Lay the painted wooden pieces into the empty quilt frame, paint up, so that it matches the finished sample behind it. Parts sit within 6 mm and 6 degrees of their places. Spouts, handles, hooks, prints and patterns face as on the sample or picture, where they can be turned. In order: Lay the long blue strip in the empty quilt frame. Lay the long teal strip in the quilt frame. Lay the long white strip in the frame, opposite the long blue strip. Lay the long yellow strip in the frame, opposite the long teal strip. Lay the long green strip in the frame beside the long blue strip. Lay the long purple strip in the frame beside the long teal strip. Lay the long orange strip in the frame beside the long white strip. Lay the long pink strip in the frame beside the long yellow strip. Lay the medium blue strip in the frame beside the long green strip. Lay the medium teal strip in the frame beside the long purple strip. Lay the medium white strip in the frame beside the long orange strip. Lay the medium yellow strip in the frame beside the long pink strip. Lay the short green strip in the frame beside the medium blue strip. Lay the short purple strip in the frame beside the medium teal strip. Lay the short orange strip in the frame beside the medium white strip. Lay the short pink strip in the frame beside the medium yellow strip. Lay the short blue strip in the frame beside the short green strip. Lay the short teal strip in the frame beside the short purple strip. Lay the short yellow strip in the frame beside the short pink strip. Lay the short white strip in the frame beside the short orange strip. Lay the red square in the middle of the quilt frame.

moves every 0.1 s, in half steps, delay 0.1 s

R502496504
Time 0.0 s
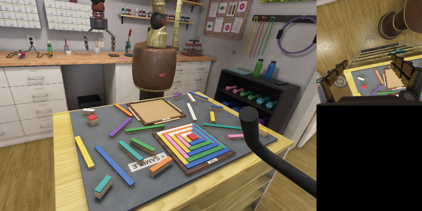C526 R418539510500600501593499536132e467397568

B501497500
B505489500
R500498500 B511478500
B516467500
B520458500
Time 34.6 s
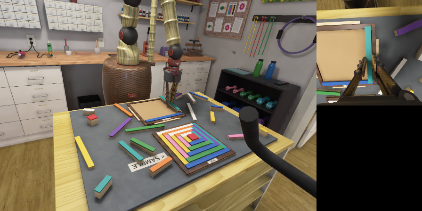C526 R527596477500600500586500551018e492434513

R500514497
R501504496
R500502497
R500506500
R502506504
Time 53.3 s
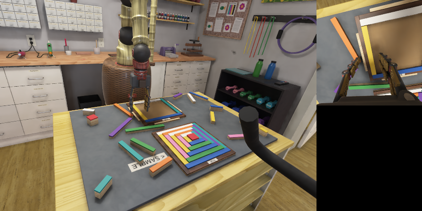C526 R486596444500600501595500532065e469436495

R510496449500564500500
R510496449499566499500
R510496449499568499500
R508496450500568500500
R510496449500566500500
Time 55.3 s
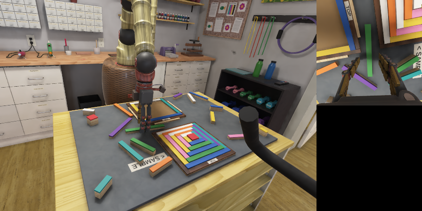C526 R493600409499600501538501408065e474451476

hold
R497498503499500499460
R497496503499500499460
R497496503500500500466
hold
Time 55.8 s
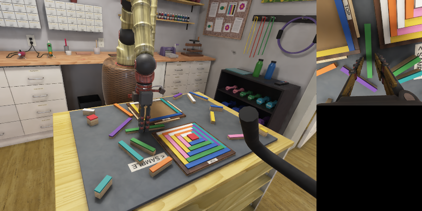C526 R493601409500600500538500408034e473451476

hold
hold
hold
R500490503
R502482507500500500494
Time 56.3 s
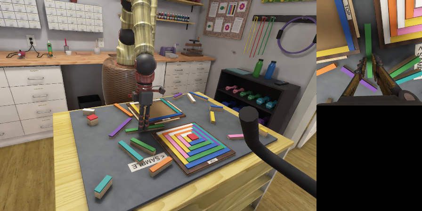C526 R493601409500600500538501408018e474452476

R511468521500498500500
R520460538501496499500
R537464560501492499500
R549476579501490499500
R558490593501488499500
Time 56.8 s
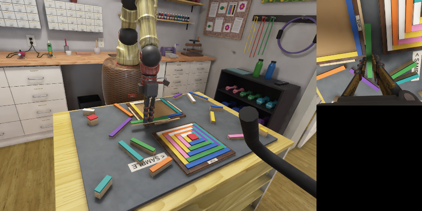C526 R499594419500600501542500409018e475445482

R561496596501488496500
R554502586503490497500
R540504568503492497500
R525504543503494497500
R512502525503496497500
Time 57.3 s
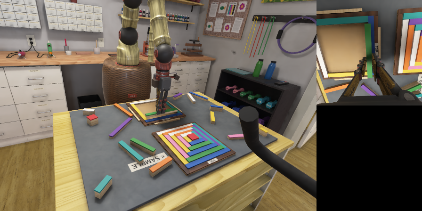C526 R513594440502600501550500413018e482439494

R503500511
hold
R499496501
R499496501
R499496501499500501500
R496498499496500507500
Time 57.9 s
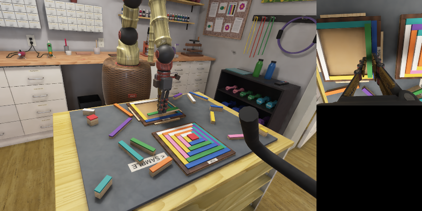C526 R514594442503600502551501414018e483439495

R494502497493500510500
R496506499495500509500
R497510500
R501506501
R502502504
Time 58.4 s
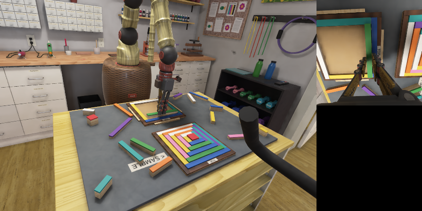C526 R514596442496600499551501414018e485440495

R500502503501500496500
R497506500504500493500
R496508496503500494500
R498508493
R500506497
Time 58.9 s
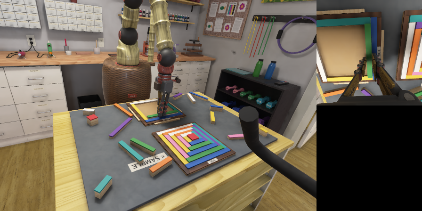C526 R514598441500600500551501414018e485442493

R500502497
hold
hold
R499498499499500499540
R499496499499500499540
R499496499499500499540
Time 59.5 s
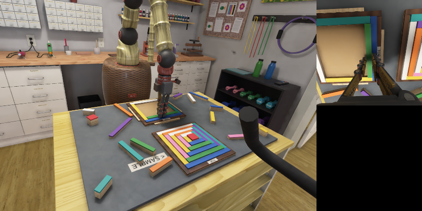C526 R514599441499600501551501414018e485443492

R499496499499500499540
R500494500500500500540
R497494503500500500540
R496492502500500500534
R490490499500498500500
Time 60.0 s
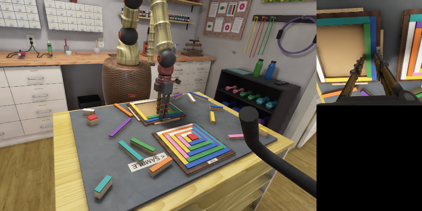C526 R515599441500600501551501414039e485442492

R478484488500492500500
R461482477499484499500
R438484461499474499500
R418488447500466500500
R402492435500460500500
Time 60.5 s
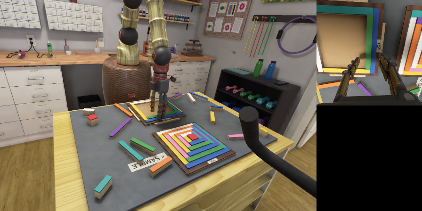C526 R507596436500600500560500420064e480441491

R393496430500454500500
R390498430499454501500
R396500432499456501500
R411500443499462501500
R428500454499468501500
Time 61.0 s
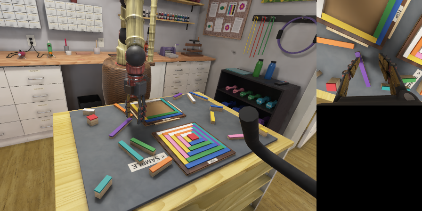C526 R481596418501600501586500450064e466444482

R454500470497478503500
R475498485497488503500
R491498495
hold
R500498503500500500500
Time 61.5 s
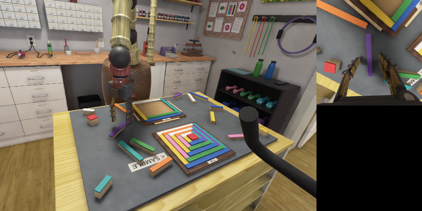C526 R469597410500600500594500466065e460446478

hold
hold
hold
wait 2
R503496503
hold
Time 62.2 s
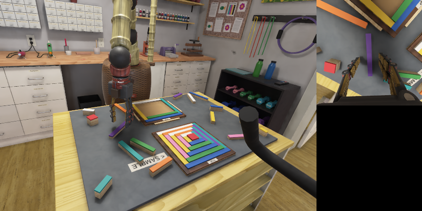C526 R469597410500600500594500466065e460447478

hold
hold
R500510503500500500460
R499520504500500500460
R499520504501500501460
R499510501
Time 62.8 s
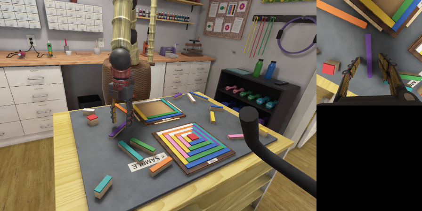C526 R470599410500600501594500465065e461448477

hold
R500498503499500499460
R500496500499500499460
R499496501500500500464
hold
